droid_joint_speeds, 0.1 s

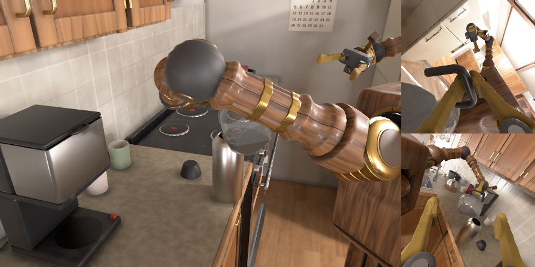R joints 139 48 38 115 36 -54 51, 385 -71 439, -18 98 -7, 95 19 25, 100. L joints 149 56 13 103 29 -77 136, 405 227 406, -13 -99 -6, -31 -2 95, 5. Torso joints 570. Camera -250 701 657, 81 -40 -43, -45 -89 -1

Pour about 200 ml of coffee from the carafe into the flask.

[0.00, 0.00, 0.00, 0.00, 0.00, 0.00, 0.00, 0.00, 0.00, 0.00, 0.00, 0.00, 0.00, 0.00, 0.00, 1.00, 0.000]
